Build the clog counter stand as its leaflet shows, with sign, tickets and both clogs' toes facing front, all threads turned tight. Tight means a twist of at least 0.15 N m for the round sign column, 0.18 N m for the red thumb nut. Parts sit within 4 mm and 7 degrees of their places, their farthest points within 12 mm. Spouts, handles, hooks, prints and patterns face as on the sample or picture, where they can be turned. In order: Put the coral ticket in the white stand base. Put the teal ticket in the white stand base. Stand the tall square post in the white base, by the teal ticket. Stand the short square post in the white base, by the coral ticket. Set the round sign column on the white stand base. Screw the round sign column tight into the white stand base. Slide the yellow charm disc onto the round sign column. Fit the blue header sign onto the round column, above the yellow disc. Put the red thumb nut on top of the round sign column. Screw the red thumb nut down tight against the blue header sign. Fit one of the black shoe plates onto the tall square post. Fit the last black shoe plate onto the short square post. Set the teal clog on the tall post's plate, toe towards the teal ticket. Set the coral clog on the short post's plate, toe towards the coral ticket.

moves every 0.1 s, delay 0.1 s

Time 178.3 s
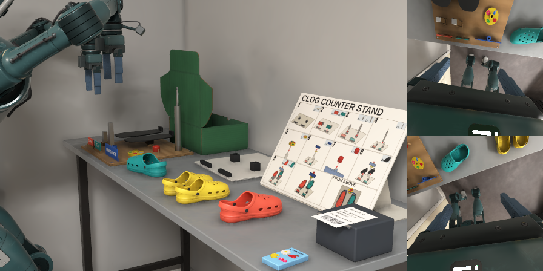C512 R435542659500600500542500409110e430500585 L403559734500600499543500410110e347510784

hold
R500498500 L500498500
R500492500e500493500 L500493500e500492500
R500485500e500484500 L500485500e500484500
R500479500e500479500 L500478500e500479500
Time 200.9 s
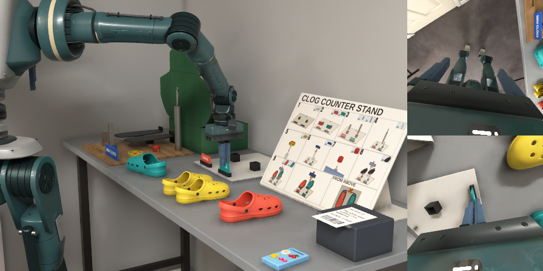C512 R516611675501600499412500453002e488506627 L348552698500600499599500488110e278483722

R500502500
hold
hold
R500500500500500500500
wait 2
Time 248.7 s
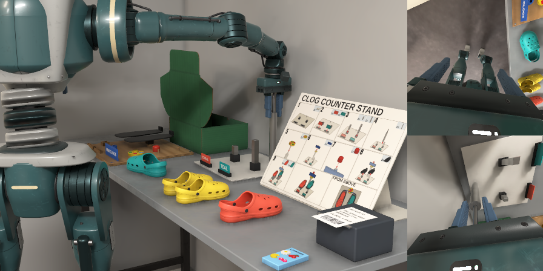C512 R557580715500600499418499442032e520506654 L379552676500600499600500501110e307483690

R500500499500440500500e500497500
R500500499500439500500
R500500500501439501500
R500501500500439501500
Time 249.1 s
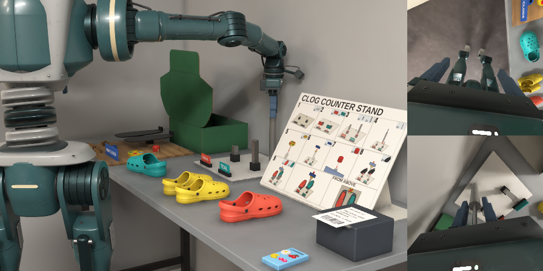C512 R557580715500600499494499400032e520506654 L379552676500600499600500501110e307482690

R500500500500444500500
R500500501500464500500
R500500500500487500500
R500500500500498500500
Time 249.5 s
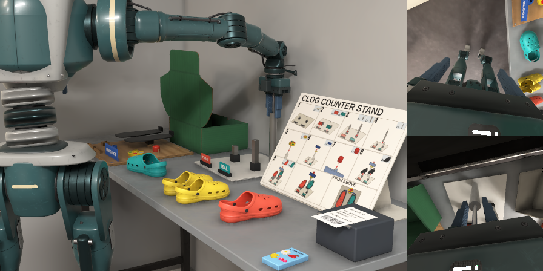C512 R557580715499600499555499417032e520507654 L379552676500600499600500501110e307482690

R500500500
R500500500500504500491
R500500500500525500500
R500500500500547500500
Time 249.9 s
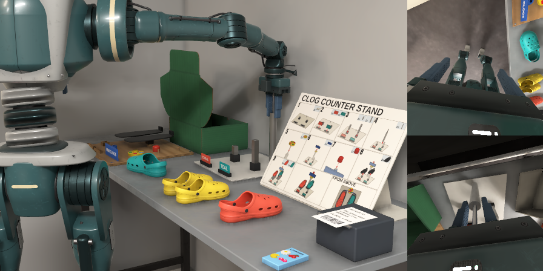C512 R557580715499600499550499414026e520507654 L379552676500600499600500501110e307482690

R500500500500559500500
R500500500499561500500
R500500499499560500500e500496501
R500500499499560500500
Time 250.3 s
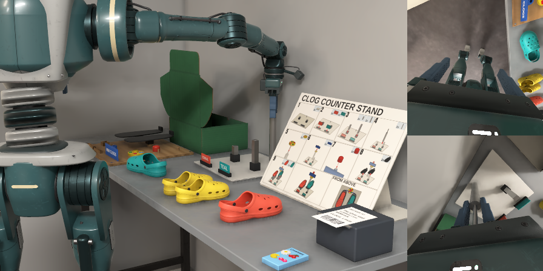C512 R557580715499600499468499405025e520507654 L379552676500600499600500501110e307482690

R500500500499561500500
R500500500499553500507
R500500500500511500500
R500500500500468500500
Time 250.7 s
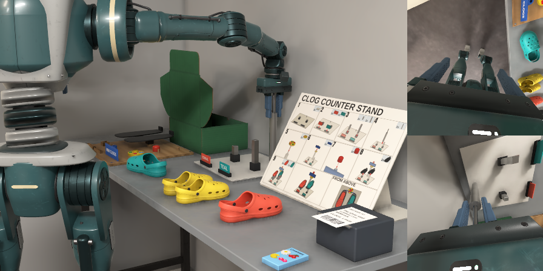C512 R557580715500600499411499454032e519506654 L379552676500600499600500501110e307482690

R500500500500460500500
R500500500500471500500
R500500500500478500500
R500500500500480500500
